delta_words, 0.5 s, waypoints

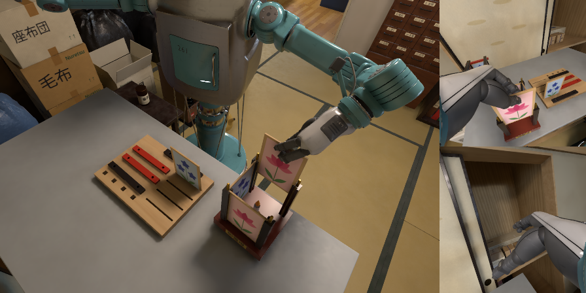R -507 210 622, -14 45 -88, -93 -36 -4, 96, tips 15 -12 123, 21 106 124, 4 106 125. L 152 414 344, -41 85 32, 61 -1 80, 0, tips 15 -40 125, 25 -53 126, 6 -54 125. Base. Camera 690, 2 77 64, 100 -3 0

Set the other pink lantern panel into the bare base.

R right 0 L down 71 near 1t499483494i497509496m499507497
